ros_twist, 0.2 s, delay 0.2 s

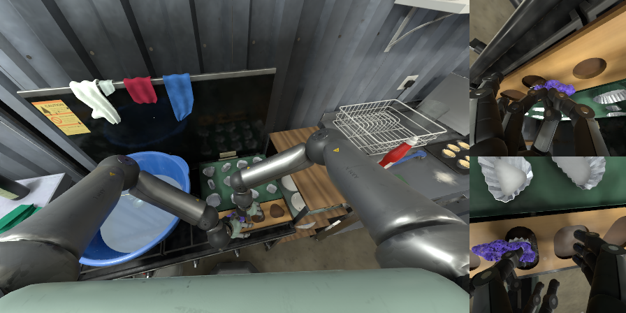R 399 -78 737, 3 -16 -99, 18 -97 16, 83, tips 0 -51 145, 23 50 147, 0 50 147, -23 50 147. L 367 -12 750, 44 -24 -86, 49 87 1, 0, tips 0 9 145, 23 -77 145, 0 -6 148, -23 -77 145. Base. Head -2 50. Camera 131 -2 1518, 64 -2 -77, -3 -100 0

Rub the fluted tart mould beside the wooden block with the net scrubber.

right_twist: {linear: {x: 0.019, y: -0.098, z: 0.004}, angular: {x: 0.00, y: 0.00, z: 0.00}}
right_gripper: {position: 0.087}
right_thumb: {thumb_x: 0.000, thumb_y: -0.007, thumb_z: -0.001}
right_index: {index_x: 0.000, index_y: 0.000, index_z: 0.000}
right_middle: {middle_x: 0.000, middle_y: 0.000, middle_z: 0.000}
right_ring: {ring_x: 0.000, ring_y: 0.000, ring_z: 0.000}
left_twist: {linear: {x: 0.012, y: -0.082, z: -0.004}, angular: {x: 0.00, y: 0.00, z: 0.00}}
left_gripper: {position: 0.000}
left_thumb: {thumb_x: 0.000, thumb_y: 0.000, thumb_z: 0.000}
left_index: {index_x: 0.000, index_y: 0.000, index_z: 0.000}
left_middle: {middle_x: 0.000, middle_y: 0.000, middle_z: 0.000}
left_ring: {ring_x: 0.000, ring_y: 0.000, ring_z: 0.000}
cmd_vel: {linear: {x: 0.000, y: 0.000}, angular: {z: 0.00}}
head: {pan: 0.00, tilt: 0.00}
